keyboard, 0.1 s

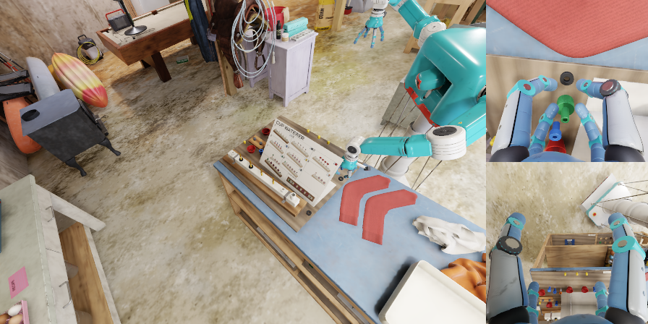R 668 593 1304, 0 100 -1, -10 -1 -100, 126, tips 0 -73 123, 72 0 123, 0 72 123, -72 0 123. L 413 950 627, 0 100 0, 3 0 -100, 38, tips 0 25 123, 26 0 123, 0 -26 123, -25 0 123. Base. Camera 1849, -11 78 62, 99 14 0

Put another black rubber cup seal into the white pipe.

L> f9 x1
